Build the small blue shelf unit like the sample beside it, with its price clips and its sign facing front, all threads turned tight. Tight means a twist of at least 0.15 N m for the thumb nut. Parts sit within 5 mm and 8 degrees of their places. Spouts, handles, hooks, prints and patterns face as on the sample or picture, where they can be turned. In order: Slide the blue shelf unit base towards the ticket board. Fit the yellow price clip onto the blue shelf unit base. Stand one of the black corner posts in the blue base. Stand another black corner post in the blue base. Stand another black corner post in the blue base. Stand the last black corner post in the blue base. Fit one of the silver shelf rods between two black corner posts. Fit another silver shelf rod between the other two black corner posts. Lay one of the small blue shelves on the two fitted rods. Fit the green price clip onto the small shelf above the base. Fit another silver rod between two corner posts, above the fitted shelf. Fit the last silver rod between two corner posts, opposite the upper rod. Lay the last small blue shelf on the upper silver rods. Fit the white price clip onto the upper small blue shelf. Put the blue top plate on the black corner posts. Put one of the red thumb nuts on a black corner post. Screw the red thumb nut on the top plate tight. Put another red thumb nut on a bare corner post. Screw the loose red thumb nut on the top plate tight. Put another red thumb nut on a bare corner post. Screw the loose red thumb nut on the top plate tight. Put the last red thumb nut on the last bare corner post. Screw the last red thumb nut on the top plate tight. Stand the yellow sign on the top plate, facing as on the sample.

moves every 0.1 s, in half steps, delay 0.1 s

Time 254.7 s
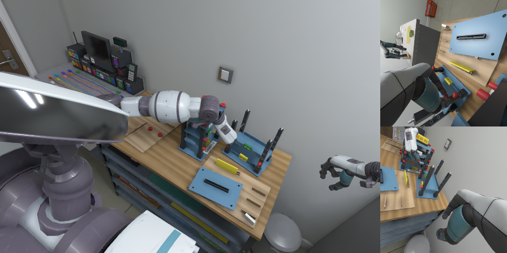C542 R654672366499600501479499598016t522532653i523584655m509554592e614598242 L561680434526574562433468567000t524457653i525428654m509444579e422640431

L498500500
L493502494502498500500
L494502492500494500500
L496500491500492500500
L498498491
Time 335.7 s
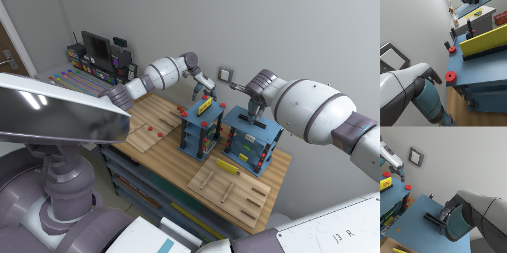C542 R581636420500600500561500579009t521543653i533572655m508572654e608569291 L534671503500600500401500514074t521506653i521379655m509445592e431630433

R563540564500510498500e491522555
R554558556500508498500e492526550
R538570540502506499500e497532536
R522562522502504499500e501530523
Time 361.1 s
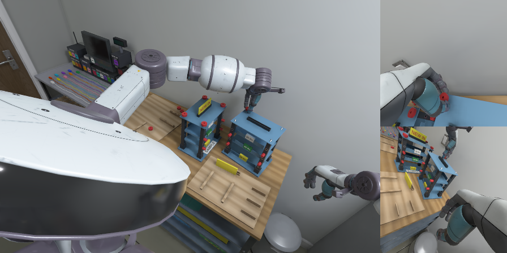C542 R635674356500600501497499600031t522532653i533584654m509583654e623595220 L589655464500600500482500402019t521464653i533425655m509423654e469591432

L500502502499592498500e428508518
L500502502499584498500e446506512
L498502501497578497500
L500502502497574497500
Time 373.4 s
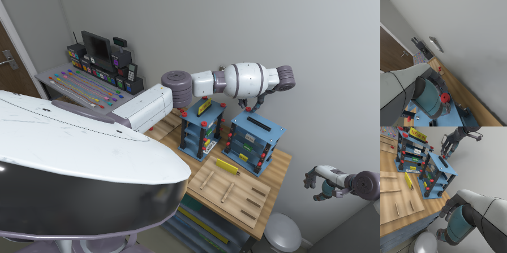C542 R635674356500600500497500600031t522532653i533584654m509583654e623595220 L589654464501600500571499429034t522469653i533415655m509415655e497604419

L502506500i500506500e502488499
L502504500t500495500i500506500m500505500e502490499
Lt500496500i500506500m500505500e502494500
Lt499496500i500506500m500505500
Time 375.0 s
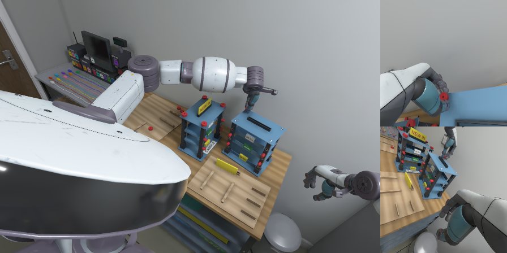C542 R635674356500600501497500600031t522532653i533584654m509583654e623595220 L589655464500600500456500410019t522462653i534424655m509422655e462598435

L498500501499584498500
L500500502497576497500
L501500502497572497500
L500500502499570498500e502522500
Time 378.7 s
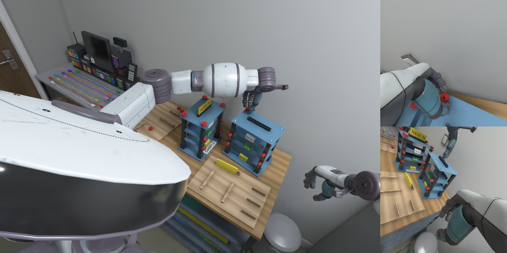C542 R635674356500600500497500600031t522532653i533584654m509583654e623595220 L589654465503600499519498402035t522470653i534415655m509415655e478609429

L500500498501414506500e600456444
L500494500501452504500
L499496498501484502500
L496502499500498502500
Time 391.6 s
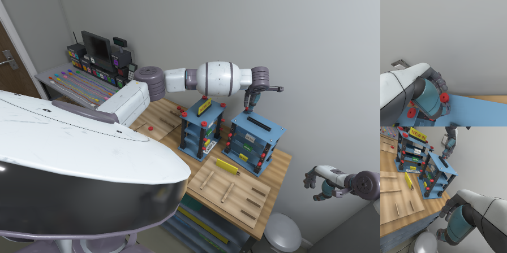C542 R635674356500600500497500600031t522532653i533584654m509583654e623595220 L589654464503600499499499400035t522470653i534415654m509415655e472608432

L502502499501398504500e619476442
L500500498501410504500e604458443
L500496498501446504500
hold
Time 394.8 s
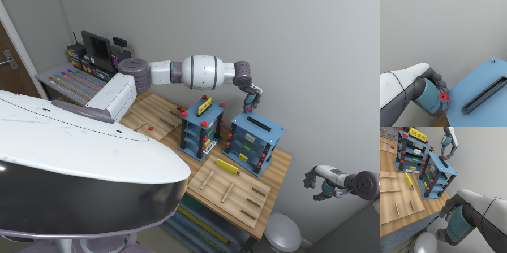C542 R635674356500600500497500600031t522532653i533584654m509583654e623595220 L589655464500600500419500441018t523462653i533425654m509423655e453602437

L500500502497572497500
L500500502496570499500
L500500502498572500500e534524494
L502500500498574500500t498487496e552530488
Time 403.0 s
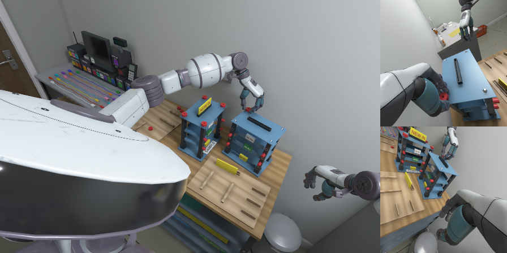C542 R635674356500600500497500600031t522532653i533584654m509583654e623595220 L589655464501600500409501542018t521462653i535426655m509423655e466617433

Lt500488497i498506498m499505497
Lt500489497i499506498m500505498
Lm500504498
L500498500t500494498i500503499m500502499
Lt500499500i499500500m500501500
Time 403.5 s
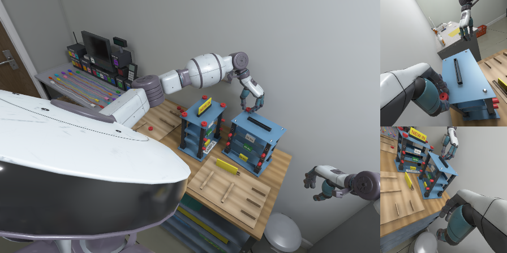C542 R635674356500600500497500600031t522532653i533584654m509583654e623595220 L589655464501600499409501542019t521463653i534425655m509422654e467617433

L500496500t500501500i500499500m500499500
L500494500
L500494500t500501500i500499500m500499500
Li500499500m500499500
L500498500500490500500t500504500i499495500m500496500
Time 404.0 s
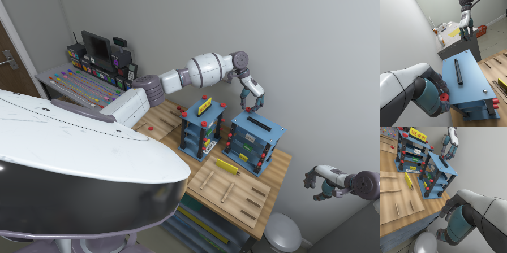C542 R635674356500600500497500600031t522532653i533584654m509583654e623594220 L589654464501600499409501542022t520465653i534423655m509421654e467616433

L500498500500470500500t501507500i499490500m500493500
L500500500500450500500i499492500
L498500500500436500500t501502500m500497500
L498500500500428500500t500499500
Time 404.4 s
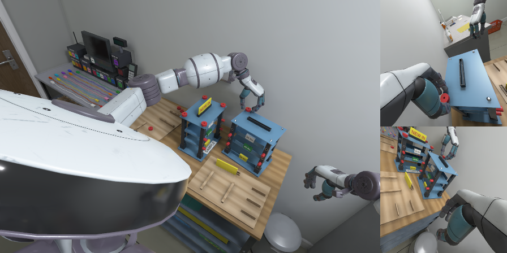C542 R635674356500600500497500600031t522532653i533584654m509583654e623595220 L589654464500600499403501523035t521471654i533415655m509415654e461616434

L500500498500424498500
L500500498500426498500
L500500500502426500500t500499500
L502500500502422500500
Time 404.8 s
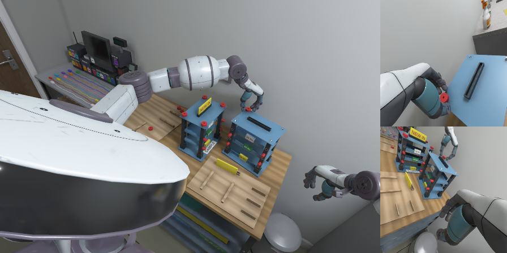C542 R635674356500600500497500600031t522532653i533584654m509583654e623595220 L589654464501600499405500470035t521470654i533414655m509414654e453614436

L502500499502418500500
L502500499502412500500
L502498499502406500500
L502500500501400502500e583486481
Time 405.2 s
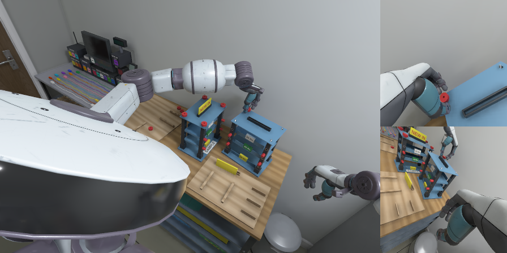C542 R635674356500600500497500600031t522532653i533584654m509583654e623595220 L589654464501600498439500421035t521469654i533414655m509415654e457612435

L502500500501398502500
L502498500503398505500
L502496500503398505500e614494453
L502498500501398504500e616486445
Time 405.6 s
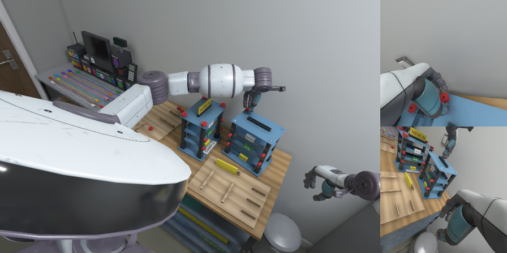C542 R635674356500600500497500600031t522532653i533584654m509583654e623595220 L589655464502600499508499400035t521469654i533414655m509415654e475611430

L500500500501398504500e613466441
L500500498501428504500e583464454
L500496498501468504500
hold
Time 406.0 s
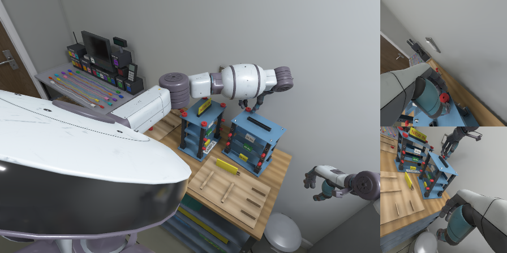C542 R635674356500600500497500600031t522532653i533584654m509583654e623595220 L590655464502600500568499427035t521469654i533414655m509415654e496606420

hold
hold
hold
hold
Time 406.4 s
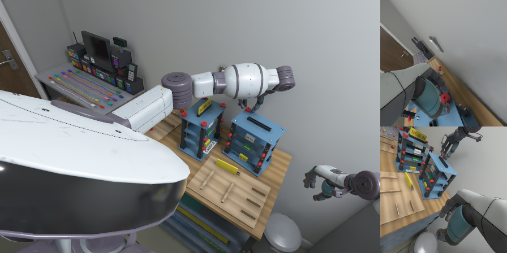C542 R635674356500600500497500600031t522532653i533584654m509583654e623595220 L589654464501600499571499429035t521469654i533414655m509415654e497606419

hold
L500504500t500498500i500503500
L500508502t500495500i500506500m500504500e498492500
L500508502t500494500i500507500m500505500e498488501
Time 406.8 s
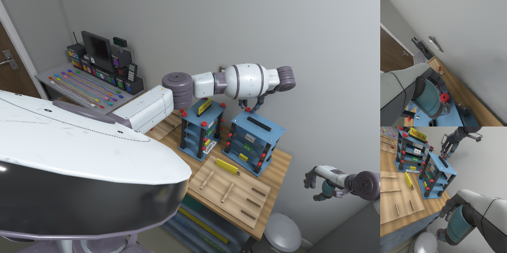C542 R635674356500600500497500600031t522532653i533584654m509583654e623595220 L589655464500600500571499429034t521469654i533415655m509415654e498606419

L500504500t500495500i500507499m500505500e498488501
Lt500495500i500507499m500505500e500494500
Lt500495500i500506500m500505500
Lt500499500i500501500m500501500
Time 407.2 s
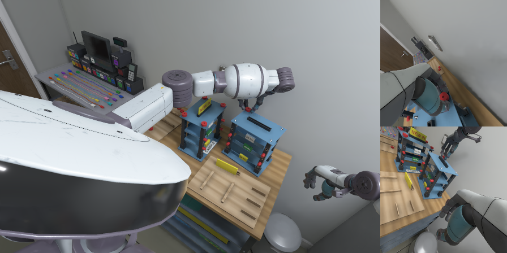C542 R635674356500600500497500600031t522532653i533584654m509583654e623595220 L589656464500600500571499429022t522464654i533423655m509420655e497604419

L500502500500504500500t500494498i500502499m500502499
L502502500500520500500t501488496i499504498m500504498e476482513
L500502500500542500500t501485495i499507497m500506497e452470528
L498502500500570500500i499507498
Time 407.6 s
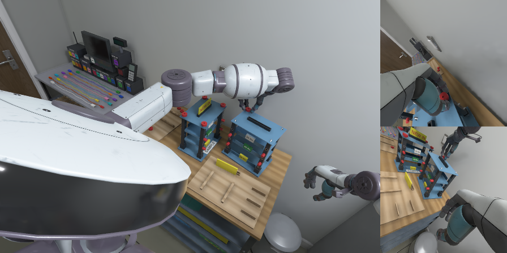C542 R635674356500600500497500600031t522532653i533584654m509583654e623595220 L590656464500600500566499425020t522462653i534423655m509421655e496602420

L498500501498592500500i499508498m500507498e402486550
L498502501499600498500
L498502500499602498500
L499502498499604498500
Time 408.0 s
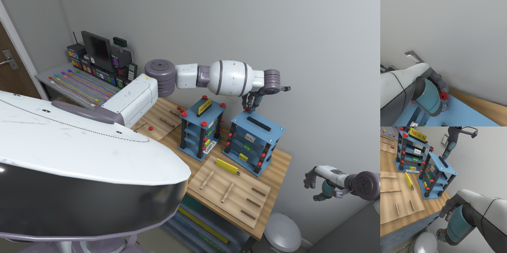C542 R635674356500600501497499600031t522532653i533584654m509583654e623595220 L589656464500600500512500401018t522461653i534424655m509421654e477598429

L498502500499602498500
L498502500499596498500
L500502502497590497500e437516514
L500502502497582497500
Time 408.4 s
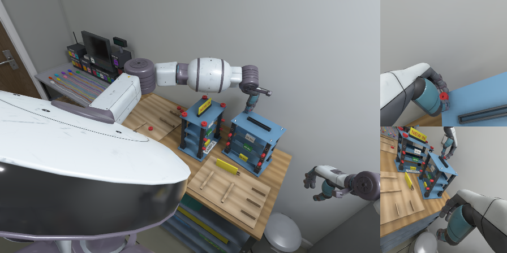C542 R635674356500600500497500600031t522532653i533584654m509583654e623595220 L589656464500600500442500419018t522462653i534424655m509421654e458602436

L500502502499576498500
L500502500499574498500
L500502500496572499500t497486497m499504498
L500502500496572499500e517524498
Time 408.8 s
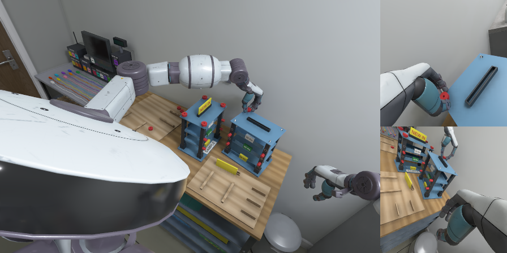C542 R635674356500600500497500600031t522532653i533584654m509583654e623595220 L589655464500600501407501463020t524462653i533419656m509425654e452605437

L500502498498574500500t499486496i499514496m500501499
L502502492498578501500
L503502488498580501500e577548479
L503502486498564501500e571542478
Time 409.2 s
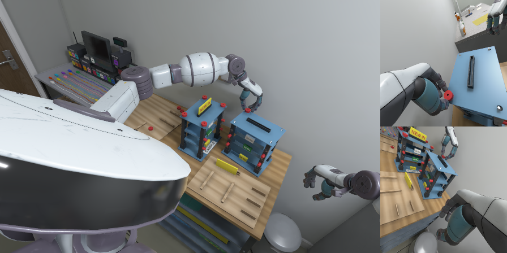C542 R635674357500600500497500600031t522532653i533584654m509583654e623595220 L589655466501600500401501514014t520458652i532419656m509427652e457611436

L503502488498534501500
Lt501498500m500501500
L495496495
Lt501498500i501500500m500501500
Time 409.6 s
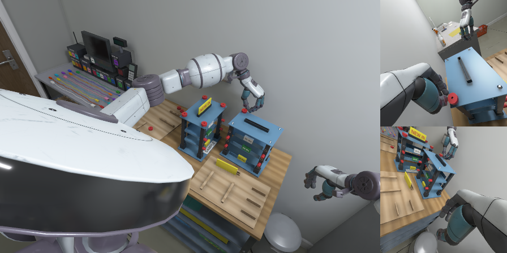C542 R636674356500600500497500600031t522532653i533584654m509583654e623595220 L590656465502600500409502542000t522448649i532432652m509427652e466616433

Li501502500m500502500
Lt500498500
Lt500498500
Li500503500m500501500
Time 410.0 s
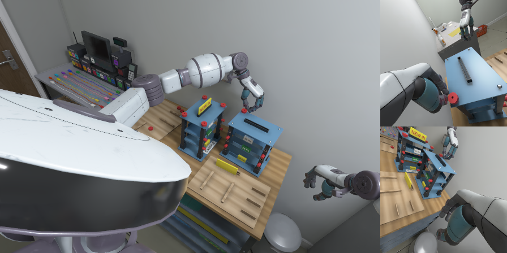C542 R635674357500600500497500600031t522532653i533584654m509583654e623595220 L589656465502600500409502542000t523447649i532431653m509429652e467616433

Lt500497499m500502500
L499498498500500500500t499504501i501500500m500499501
Lt499507503i501498501m500497502
hold
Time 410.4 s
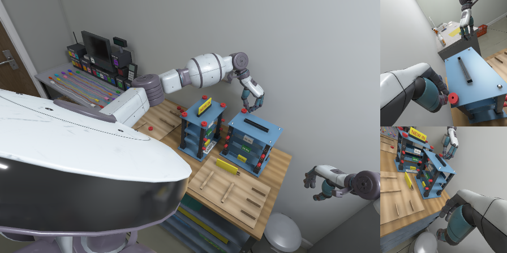C542 R635674357500600500497500600031t522532653i533584654m509583654e623595220 L589656465502600500409502542000t522447650i532432653m509431652e467616433

hold
Lt501500500i501500500m500501500
Lt500498499
Lt501493498i500503499m500504499
Lt501489496i499505498m500505498
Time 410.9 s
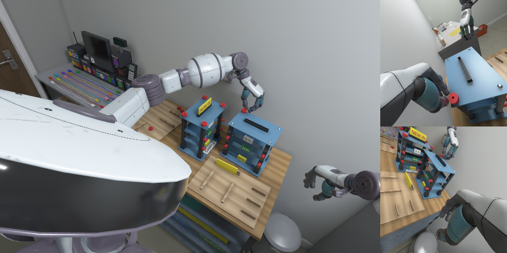C542 R635674356500600500497500600031t522532653i533584654m509583654e623595220 L589656465502600500409502542001t522452652i533432654m509429654e467616433

Lt501490497
L497494497t501494498i500503499
L497484497t500503500i500497500m500496500
L499472498t500515502i501488501m500488502
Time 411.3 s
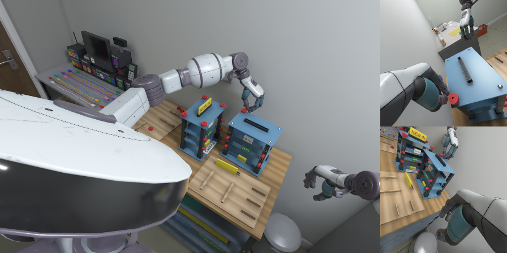C542 R635674356500600500497500600031t522532653i533584654m509583654e623595220 L589656465502600500409502542000t522446650i533433653m509432652e467616433

L499466498t499522503i501484501m500483502
L500472498i501485501m500486502
L500486500t500512501
hold
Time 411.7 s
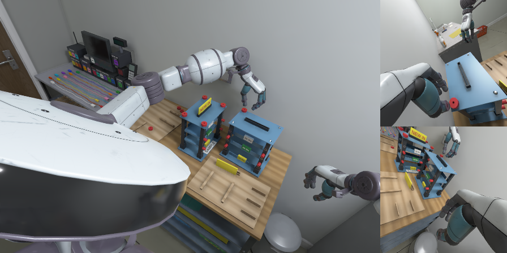C542 R635674356500600500497500600031t522532653i533584654m509583654e623595220 L589649465502600500409502542030t521466653i534417654m509416654e467614433

Lt500502500
hold
hold
hold
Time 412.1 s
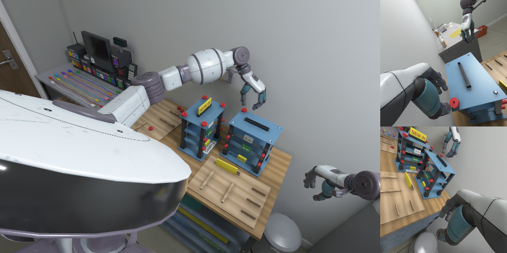C542 R635674356500600500497500600031t522532653i533584654m509583654e623595220 L589649465501600500409501542034t521470653i534415654m509415654e467613433

hold
hold
hold
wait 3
L500500500500480500500
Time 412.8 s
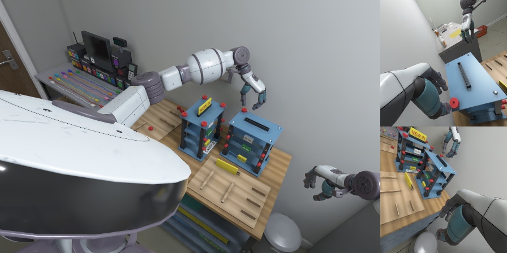C542 R635674356500600500497500600031t522532653i533584654m509583654e623595220 L589649465501600500409501542034t521470653i534415654m509415654e467613433

L500500502500456500500
L498500501500438500500e439490516
L498500500500428498500
L499498498500426498500
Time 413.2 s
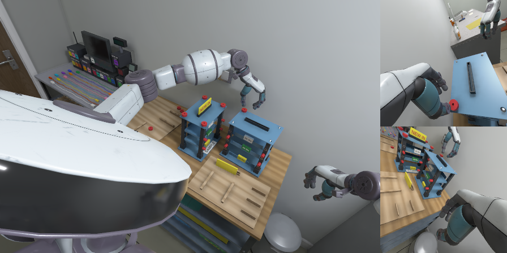C542 R635674356500600500497500600031t522532653i533584654m509583654e623595220 L589649465500600500400501509034t521470653i534415654m509415654e460613435

L501500496499426498500
L502500499499424498500
L502500499500422498500
L500498500502420500500
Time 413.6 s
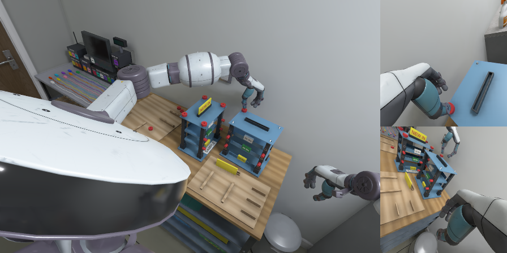C542 R635674356500600500497500600031t522532653i533584654m509583654e623595220 L589649465502600499411501455034t521470653i534415654m509415654e452609437

L500500498502416500500
L502500499500408500500
L504500499500402500500e574486483
L504498501501398502500
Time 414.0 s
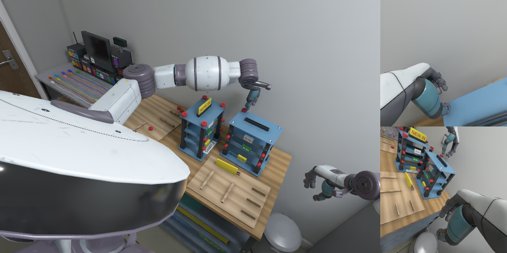C542 R635674356500600500497500600031t522532653i533584654m509583654e623595220 L589650465503600498456500410034t521470653i534415654m509415654e459607435

L502498500501398502500
L502500499501398502500e609492458
L502500499501398504500
L502500499499398504500e617474442
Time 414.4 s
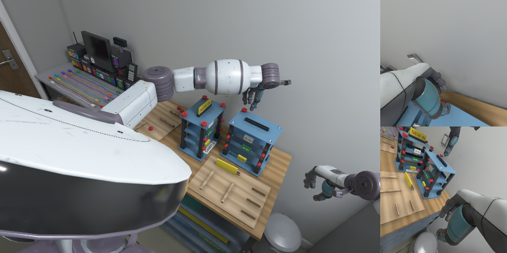C542 R635674356500600500497500600031t522532653i533584654m509583654e623595220 L590650465504600500529498404034t521470653i534415654m509415654e478605429

L500502498499414504500e599458446
L500494500501452502500
L498494500501484502500
hold
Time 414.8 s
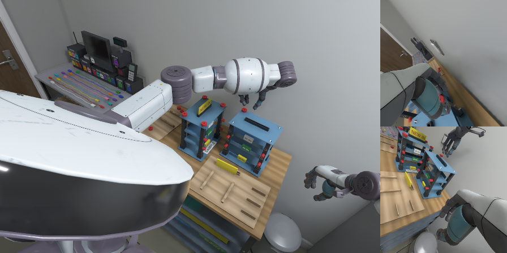C542 R635674356500600500497500600031t522532653i533584654m509583654e623595220 L590650465503600500571498429034t521470653i534415654m509415654e496600420

hold
L500500500
hold
hold
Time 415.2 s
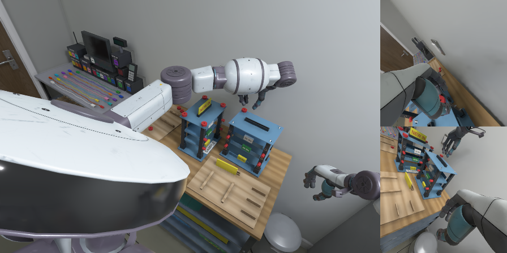C542 R635674356500600500497500600031t522532653i533584654m509583654e623595220 L589650465502600500571499429034t521470653i534415654m509415654e497600419

hold
hold
hold
hold
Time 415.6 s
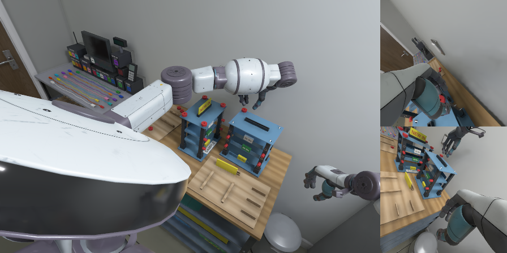C542 R635674356500600500497500600031t522532653i533584654m509583654e623595220 L590650465502600500571499429034t521470653i534415654m509415654e497600419

L485502494e479486511
L469504491e462476522
L467508492e462476520
L477518494e479480511
